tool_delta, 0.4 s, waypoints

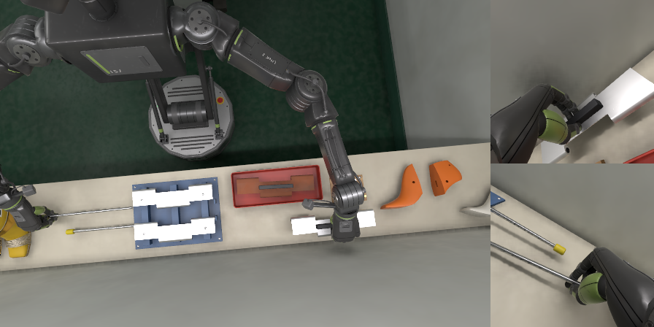R -664 966 -91, 18 98 2, 9 1 -100, 0, tips 8 45 121, 18 46 122, 7 44 66, -10 42 60, -22 40 55. L 288 903 -115, 17 99 2, -9 0 100, 9, tips 15 -36 124, 23 -59 125, 6 -59 125, -10 -42 56, -22 -42 51. Base. Camera 1861, 0 100 9, 100 0 0

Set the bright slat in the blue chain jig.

R500500499500501500500t509498502i499506502m500500501r500500500l501500499 L651522450500500500491t502479492i499510497m499510496r500500500l501500501 B500500500
